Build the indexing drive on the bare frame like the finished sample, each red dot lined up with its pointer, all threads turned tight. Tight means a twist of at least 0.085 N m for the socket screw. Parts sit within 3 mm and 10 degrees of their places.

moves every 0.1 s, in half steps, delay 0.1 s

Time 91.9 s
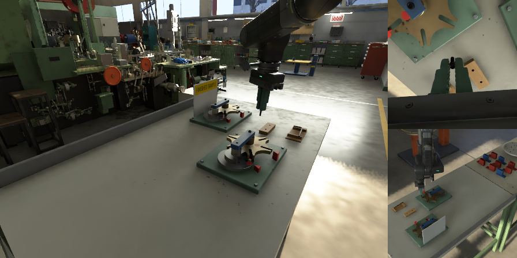C525 R555559412499600503460497591007e562461328

R434496408496474499500
R432496407498472500500
R432500407498470500500
R433500405498470500500
R443504420498474500500
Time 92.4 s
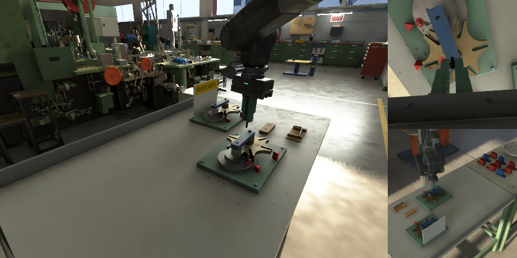C525 R537559387500600501437499578007e556451312

R462510445498480500500
R480512471498488501500
R491510485
R497504495500478500500
R500502498500444500500
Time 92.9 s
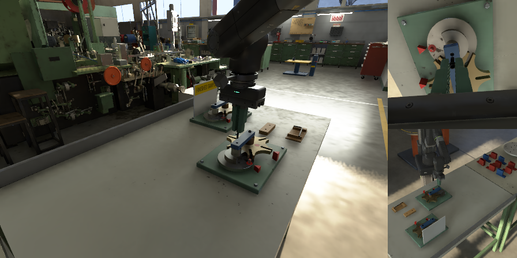C525 R529561377500600500426500568007e553448305

R502498499500418500500
R502498499500410500500
R502498499500410500500
R500500498500412500500
R500498498500412500500
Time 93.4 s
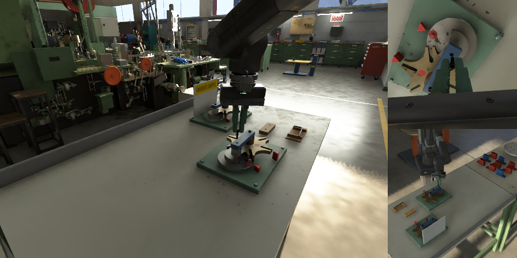C525 R530561377500600500400500498007e553449305

R500498498500410500500
R500498498500410500500
R500498498500410500500
R500498498502430500500
R502500499502466500500
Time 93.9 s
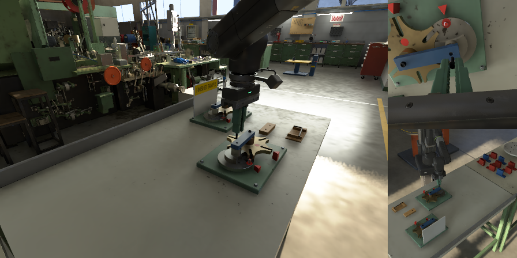C525 R529561377500600500437500423007e553448305

R502500499500490500500
hold
hold
R502504499
R502512499
